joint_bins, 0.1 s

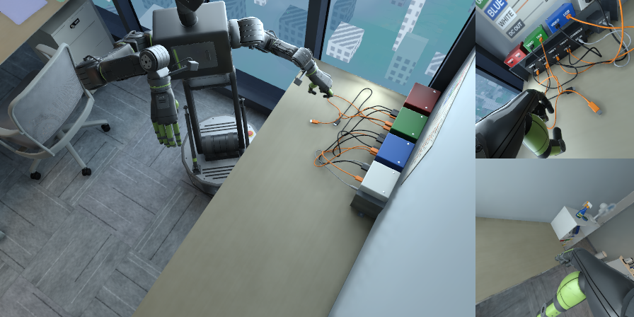R joints 123 19 -77 79 -96 101 -121, 500 -49 526, 0 0 -100, 100 0 0, 96, tips 15 -12 123, 21 106 124, 4 106 125, -13 107 122, -28 104 102. L joints -37 11 58 140 22 -88 31, 156 507 89, 0 -2 -100, -47 -88 2, 17, tips 17 -24 106, 17 -69 108, 6 -44 74, -10 -40 66, -22 -39 59. Torso joints 474. Base. Camera 1136 160 1526, -45 -3 -89, 10 99 -8

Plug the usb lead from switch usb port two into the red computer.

128 128 128 128 128 128 128 255 128 128 128 128 128 128 128 128 128 128 128 128 128 128 128 123 132 132 122 148 139 112 46 128 128 128 128 128 128 128 128 128 128 128 128 128 128 128 128 128 128 128
